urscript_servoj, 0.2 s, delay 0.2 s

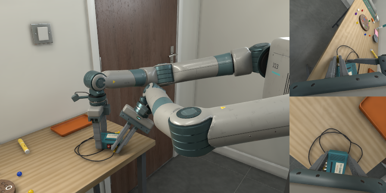R joints 77 17 -69 58 -110 98 47, 767 -157 823, -1 -1 -100, -15 -99 1, 74. L joints 79 0 -91 86 -139 96 -8, 703 -83 826, 60 17 -78, 80 -11 59, 11. Torso joints 618. Camera 636 669 1308, -6 -94 -34, -100 7 -2
servoj([1.3438, 0.2925, -1.1982, 1.0180, -1.9274, 1.7191, 0.8127]) # right
rq_move(107) # right
servoj([1.3781, -0.0018, -1.5947, 1.4973, -2.4218, 1.6750, -0.1412]) # left
rq_move(234) # left
set_torso([0.618])

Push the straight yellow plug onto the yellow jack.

servoj([1.3409, 0.2843, -1.1926, 1.0195, -1.9292, 1.7090, 0.8629]) # right
rq_move(127) # right
servoj([1.3745, -0.0124, -1.5894, 1.4947, -2.4255, 1.6529, -0.1389]) # left
rq_move(255) # left
